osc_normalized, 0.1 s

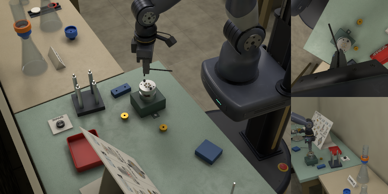R 413 -13 158, 0 1 -100, 45 89 1, 3. Base. Camera 741 886 1009, -24 -66 -72, -93 36 -2

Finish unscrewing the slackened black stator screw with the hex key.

[-0.028, -0.037, 0.000, 0.000, 0.000, -0.228, 1.00, 0.000, 0.000, 0.000]
